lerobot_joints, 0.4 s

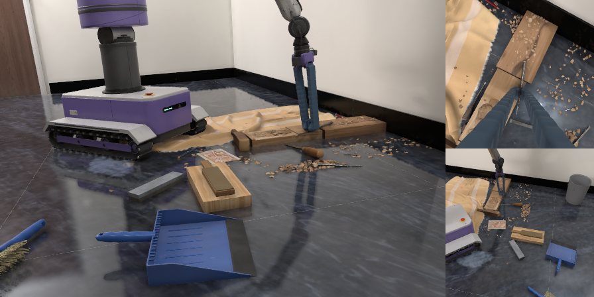R joints -20 107 46 3 21 -48, 798 286 66, 10 6 -99, 90 -43 7, 5. Torso joints 24. Camera 1318 -1278 472, -51 81 -29, 86 51 -6
{"j1.pos": -19.9, "j2.pos": 106.5, "j3.pos": 46.1, "j4.pos": 2.9, "j5.pos": 20.6, "j6.pos": -47.7, "grip.pos": 2, "t1.pos": 23.8}

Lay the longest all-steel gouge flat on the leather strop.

{"j1.pos": -21.7, "j2.pos": 105.2, "j3.pos": 51.0, "j4.pos": -0.8, "j5.pos": 17.9, "j6.pos": -29.5, "grip.pos": 4, "t1.pos": 23.6}
